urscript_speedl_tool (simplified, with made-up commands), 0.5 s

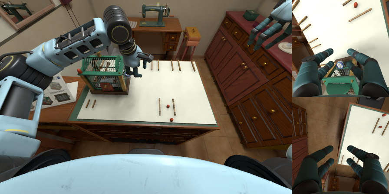R 453 211 387, 0 100 0, -99 0 -16, 32, tips 19 -24 131, 19 24 131, -19 24 131, -19 -24 131. L -33 327 366, 20 94 28, -42 34 -84, 32, tips 19 24 131, 19 -24 131, -19 -24 131, -19 24 131. Base. Head 2 57. Camera 562, 0 84 54, 100 0 0

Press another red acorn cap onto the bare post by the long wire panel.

right: speedl(in_tool([0.000, -0.001, 0.000, 0.00, 0.00, 0.00]), a=5)
right: rq_move(181)
right: set_thumb([0.000, 0.000, 0.000])
right: set_index([0.000, 0.000, 0.000])
right: set_middle([0.000, 0.000, 0.000])
right: set_ring([0.000, 0.000, 0.000])
left: speedl(in_tool([0.100, 0.005, 0.079, 0.00, 0.11, 1.19]), a=5)
left: rq_move(180)
left: set_thumb([0.000, 0.000, 0.000])
left: set_index([0.000, 0.000, 0.000])
left: set_middle([0.000, 0.000, 0.000])
left: set_ring([0.000, 0.000, 0.000])
set_base([0.000, 0.000, 0.000])
set_head([0.00, 0.00])
